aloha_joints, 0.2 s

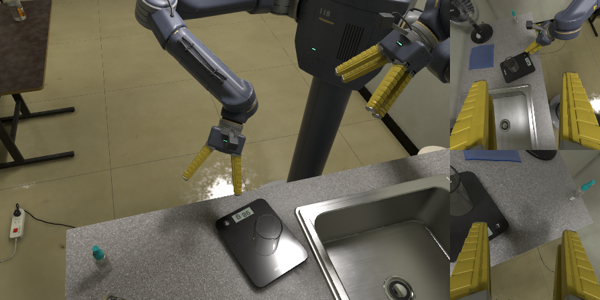R joints 101 26 -115 115 -160 76 55, 663 -61 1036, 69 13 -71, 41 -88 24, 110. L joints 93 50 -47 142 -126 113 13, 436 160 1304, 56 -41 -72, -66 -75 -9, 110. Camera 1100 272 1794, -55 -37 -74, -58 82 2
[1.627, 0.866, -0.812, 2.480, -2.206, 1.969, 0.218, 1.00, 1.756, 0.459, -2.008, 2.002, -2.788, 1.321, 0.966, 1.00]

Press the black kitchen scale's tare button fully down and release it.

[1.628, 0.865, -0.814, 2.480, -2.207, 1.970, 0.219, 1.00, 1.819, 0.482, -2.020, 2.121, -2.787, 1.387, 1.001, 1.00]
